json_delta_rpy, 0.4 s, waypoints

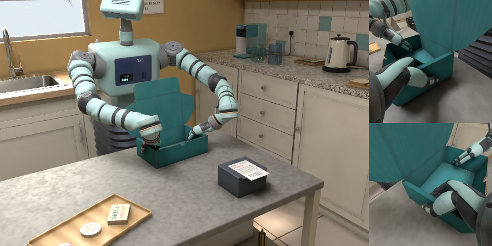R 488 -139 33, -53 -33 -78, -22 94 -26, 6, tips 17 29 102, 16 46 103, 4 49 101. L 477 98 27, -56 4 -83, 8 100 0, 3, tips 20 -38 104, 17 -53 105, 4 -53 102. Base. Camera 1636 -644 605, -81 48 -34, 52 85 -3

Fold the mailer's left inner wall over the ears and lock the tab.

{"right": {"position": {"x": -1.3, "y": 0.5, "z": -2.7}, "rotation": {"roll": 7.9, "pitch": 1.4, "yaw": -4.9}, "grip": 0.00, "thumb": {"thumb_x": 0.1, "thumb_y": 29.0, "thumb_z": -14.7}, "index": {"index_x": 0.0, "index_y": -16.7, "index_z": -8.0}, "middle": {"middle_x": 0.0, "middle_y": -0.1, "middle_z": 0.0}}, "left": {"position": {"x": -0.9, "y": 0.0, "z": -3.3}, "rotation": {"roll": 0.3, "pitch": 1.3, "yaw": 0.2}, "grip": 0.00, "thumb": {"thumb_x": 4.5, "thumb_y": -32.3, "thumb_z": -21.2}, "index": {"index_x": -0.4, "index_y": 24.7, "index_z": -11.7}, "middle": {"middle_x": -0.6, "middle_y": 3.4, "middle_z": -1.2}}, "base": {"forward": 0.1, "left": 0.0, "turn_left": 0.0}}
